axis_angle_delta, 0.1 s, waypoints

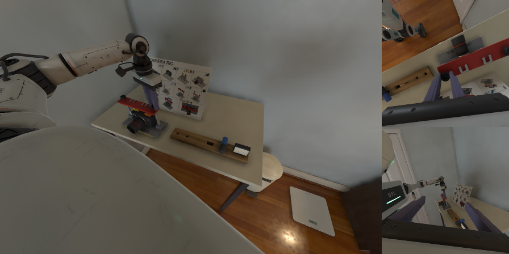R 434 -165 1195, 2 100 -7, 94 -4 -34, 128. L 409 491 970, 0 0 -100, 2 100 0, 26. Base. Head 38 48. Camera 132 49 1362, 53 41 -74, 62 -79 0

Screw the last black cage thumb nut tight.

right position: 0.0 0.0 0.0; rotation: -0.02 -0.20 -0.98 0.6
left position: -0.1 0.0 0.1; rotation: 0.79 0.45 0.41 0.4; gripper: 3.5
base: 0.1 0.0 -0.1
head: -0.6 0.0
